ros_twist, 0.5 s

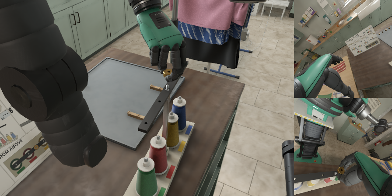R 440 71 309, -1 1 -100, -80 60 1, 17, tips 16 31 124, 24 64 125, 6 62 125, -10 43 56, -22 41 51. L 415 503 564, 0 1 -100, -100 0 0, 96, tips 15 12 123, 21 -106 124, 4 -106 125, -13 -107 122, -28 -104 102. Base. Camera 316 548 621, 27 -74 -62, -94 -34 -1

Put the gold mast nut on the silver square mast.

right_twist: {linear: {x: 0.003, y: 0.000, z: -0.037}, angular: {x: -0.03, y: 0.02, z: 0.00}}
right_gripper: {position: 0.002}
right_thumb: {thumb_x: 0.000, thumb_y: 0.000, thumb_z: 0.000}
right_index: {index_x: 0.000, index_y: 0.000, index_z: 0.000}
right_middle: {middle_x: 0.000, middle_y: 0.000, middle_z: 0.000}
right_ring: {ring_x: 0.000, ring_y: 0.000, ring_z: 0.000}
right_little: {little_x: 0.000, little_y: 0.000, little_z: 0.000}
left_twist: {linear: {x: 0.000, y: 0.000, z: 0.000}, angular: {x: 0.00, y: 0.00, z: 0.00}}
left_gripper: {position: 0.096}
left_thumb: {thumb_x: 0.000, thumb_y: 0.000, thumb_z: 0.000}
left_index: {index_x: 0.000, index_y: 0.000, index_z: 0.000}
left_middle: {middle_x: 0.000, middle_y: 0.000, middle_z: 0.000}
left_ring: {ring_x: 0.000, ring_y: 0.000, ring_z: 0.000}
left_little: {little_x: 0.000, little_y: 0.000, little_z: 0.000}
cmd_vel: {linear: {x: 0.000, y: 0.000}, angular: {z: 0.000}}
